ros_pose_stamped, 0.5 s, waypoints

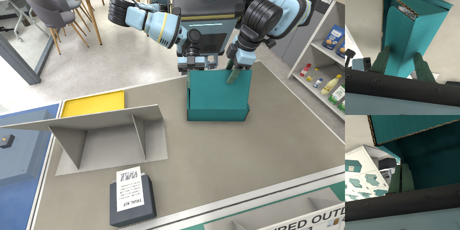R 567 -83 115, 86 -3 -51, 5 100 3, 2. L 584 58 186, -7 -21 -98, 100 0 -8, 49. Base. Camera 1088 -102 587, -61 -8 -78, -5 100 -7
right_pose: {position: {x: 0.5670, y: -0.0831, z: 0.1152}, orientation: {x: 0.029, y: 0.867, z: 0.000, w: 0.497}}
right_gripper: {position: 0.0020}
left_pose: {position: {x: 0.5842, y: 0.0579, z: 0.1860}, orientation: {x: 0.700, y: 0.706, z: -0.101, w: 0.047}}
left_gripper: {position: 0.0490}
base: {forward: 0.0000, left: 0.0000, turn_left: 0.000}

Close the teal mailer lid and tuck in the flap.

right_pose: {position: {x: 0.5678, y: -0.0832, z: 0.1150}, orientation: {x: 0.030, y: 0.870, z: 0.002, w: 0.493}}
right_gripper: {position: 0.0259}
left_pose: {position: {x: 0.5922, y: 0.0583, z: 0.1700}, orientation: {x: 0.703, y: 0.704, z: -0.077, w: 0.069}}
left_gripper: {position: 0.0390}
base: {forward: 0.0006, left: 0.0000, turn_left: 0.000}
